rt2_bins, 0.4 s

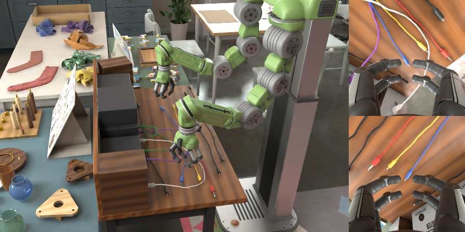R 476 -223 83, 0 0 -100, 67 74 0, 21, tips 19 -18 130, 18 19 130, -18 19 130, -18 -18 130. L 477 334 85, 0 0 -100, -65 76 -1, 21, tips 18 18 131, 18 -18 130, -18 -18 130, -18 19 130. Base. Camera 735 1472 1022, -15 -84 -53, -98 18 1

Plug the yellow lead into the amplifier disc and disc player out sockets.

0 114 124 132 128 128 70 212 128 128 128 128 128 128 128 128 128 128 128 128 112 133 129 129 129 187 213 128 128 128 128 128 128 128 128 128 128 128 128 128 128 128
